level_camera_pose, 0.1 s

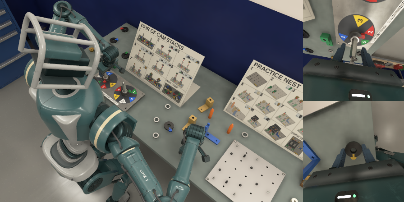R 165 998 426, 0 100 -1, -71 0 -70, 49. L -263 951 898, -32 90 29, -66 1 -75, 48. Base. Camera 1038, 0 81 59, 100 0 0
R541750357500600499429500430049 L434738474468590529434501425048 B500500500

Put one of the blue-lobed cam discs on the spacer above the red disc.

R536743364500600499429499430039 L432728477468591525439500421067
